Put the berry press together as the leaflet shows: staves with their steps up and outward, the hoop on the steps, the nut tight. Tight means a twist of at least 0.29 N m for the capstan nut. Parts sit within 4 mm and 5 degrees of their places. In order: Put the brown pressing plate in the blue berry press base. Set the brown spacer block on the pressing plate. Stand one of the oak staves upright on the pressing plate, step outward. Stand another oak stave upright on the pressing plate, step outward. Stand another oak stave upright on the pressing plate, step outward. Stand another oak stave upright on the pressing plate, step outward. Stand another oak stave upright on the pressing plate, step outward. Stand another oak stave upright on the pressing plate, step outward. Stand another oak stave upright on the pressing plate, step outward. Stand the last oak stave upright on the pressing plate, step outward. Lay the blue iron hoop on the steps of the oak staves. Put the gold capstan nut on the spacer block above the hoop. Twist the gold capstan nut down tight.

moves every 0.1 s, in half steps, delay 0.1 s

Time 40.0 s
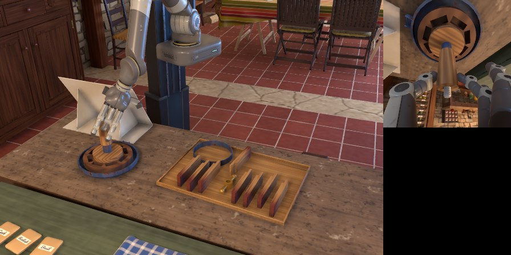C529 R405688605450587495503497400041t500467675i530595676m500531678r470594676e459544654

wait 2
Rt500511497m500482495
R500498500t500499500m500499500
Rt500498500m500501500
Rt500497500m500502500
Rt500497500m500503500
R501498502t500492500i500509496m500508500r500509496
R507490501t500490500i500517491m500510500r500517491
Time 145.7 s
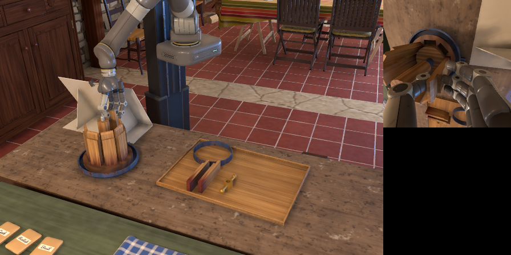C529 R408691629501598479542519589011t500461677i530504674m500495666r470504674e476552641

R501508502
R500508500
R496504502
R495502503
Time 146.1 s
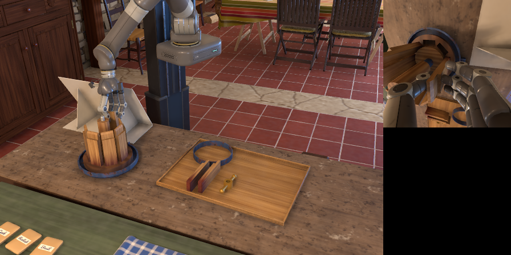C529 R408693629501598479541519589011t500461677i530504674m500495666r470504674e474553640

R496502502
R498502501
R504506498502500504500
R509510496504500507500
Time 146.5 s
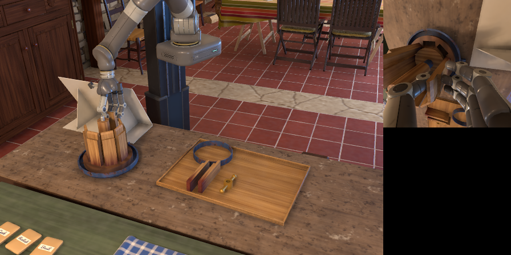C529 R407694629500598479541519589011t500461677i530504674m500495666r470504674e474554639

R514512493506500508500
R513512491507500510500
R510510493504500509500
R507508496503500505500
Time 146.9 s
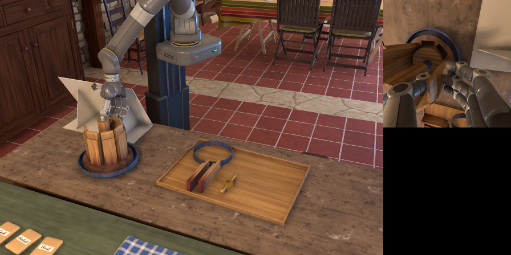C529 R410696628494598483540518590011t500461677i530504674m500495666r470504674e481557637

R504506500
hold
hold
hold
Rt500488500m500507505
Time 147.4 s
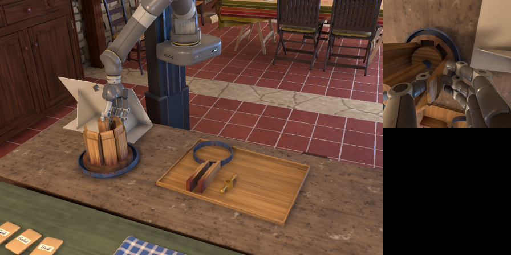C529 R410697628493598484540518590011t500461677i530504674m500495666r470504674e482557636

Rt500483499m500510506
Rt500482499m500511506
Rt500490499m500508505
Rt500501500m500502503
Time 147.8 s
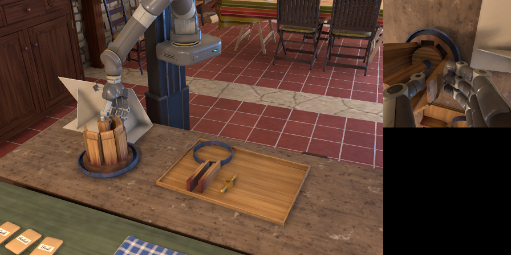C529 R410697628493598484540518590035t500447676i530504674m500504672r470504674e482557636

Rt500507500m500499502
hold
Rt500506500
hold
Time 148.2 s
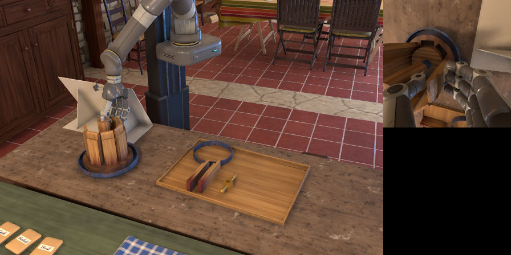C529 R410697628493598484540518590030t500451676i530504674m500505674r470504674e482557636

hold
hold
R500484500
R499464498
R500444500
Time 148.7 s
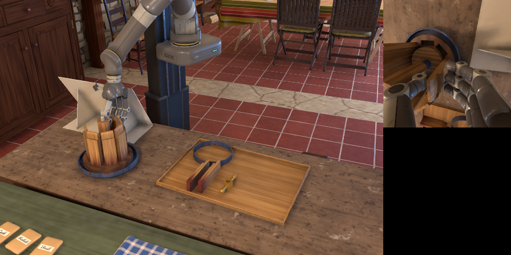C529 R410695628493598484540518590028t500453676i530504674m500504674r470504674e483555638

R504430498500498500500
R516426492502494499500
R531430487503490496500
R554448478504484494500
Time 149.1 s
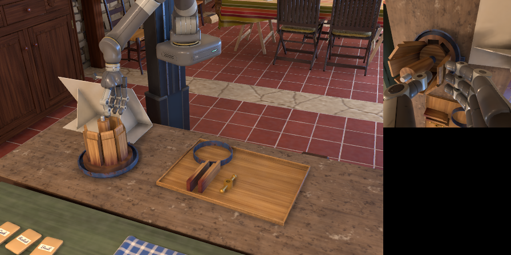C529 R413680627494598484537517591028t500453676i530504674m500504674r470504674e491545646

R572468470505480493500
R593490462505478493500
R608504457504476491500
R612512455503476492500
